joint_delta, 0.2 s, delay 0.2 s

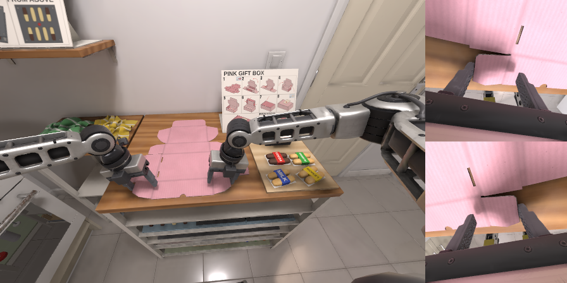R joints 85 38 -104 111 82 -65 80, 391 -91 33, 2 18 -98, -11 -98 -18, 71. L joints 83 50 -100 106 89 -68 49, 418 173 35, -2 -19 -98, -10 -98 19, 71. Torso joints 445. Base. Head -10 42. Camera 122 -15 464, 73 -13 -67, -17 -98 0

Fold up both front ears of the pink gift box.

R471582559544546606426499 L467566565515627564402499 B500500500
